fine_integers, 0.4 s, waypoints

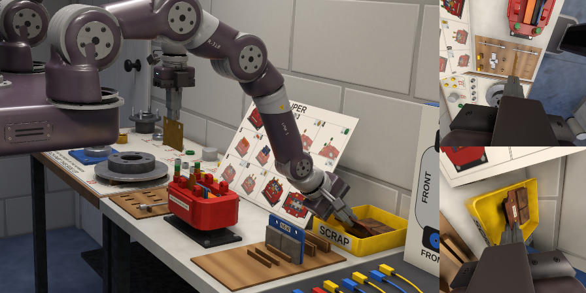R 677 -229 53, 75 -5 -66, 66 -4 75, 5. L 433 173 237, 0 0 -100, -100 0 0, 1. Base. Camera -314 -1185 557, 53 81 -25, 84 -54 4
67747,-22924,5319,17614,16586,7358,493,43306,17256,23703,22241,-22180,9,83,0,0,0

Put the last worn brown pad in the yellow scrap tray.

67766,-22840,5292,17561,16680,7390,2793,43308,17267,23722,22239,-22178,12,0,-17,4,-1
